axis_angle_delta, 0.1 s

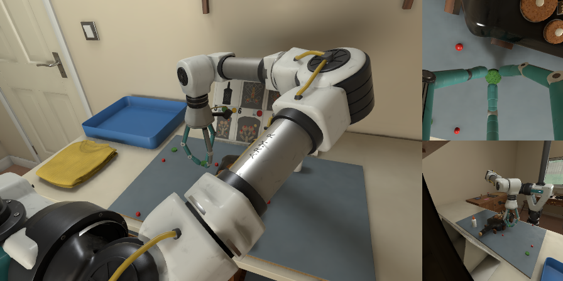R 533 -5 73, 0 0 -100, -99 11 0, 19, tips 0 -14 199, 14 9 199, -14 8 199. Camera 5 -362 576, 71 44 -55, 48 -87 -7

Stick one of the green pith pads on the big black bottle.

position: -3.1 -5.5 4.1; rotation: 0.02 0.01 1.00 4.0; gripper: 0.4; thumb: 0.0 0.5 -0.2; index: -0.4 -0.3 -0.1; middle: 0.5 -0.3 -0.2
